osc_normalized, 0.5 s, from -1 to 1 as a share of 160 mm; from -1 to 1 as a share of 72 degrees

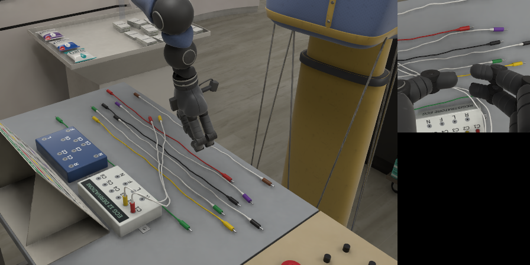R 619 -50 165, -18 8 -98, 36 93 1, 16, tips 0 -20 159, 15 18 160, -15 19 159. Base. Camera 1382 607 836, -64 -55 -54, -67 75 3

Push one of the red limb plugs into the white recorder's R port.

[-0.246, 0.112, -0.127, -0.002, -0.065, 0.558, 0.79, 0.000, 0.000, 0.000, 0.000, 0.000, 0.000, 0.000, 0.000, 0.000, 0.000, 0.000, 0.000]
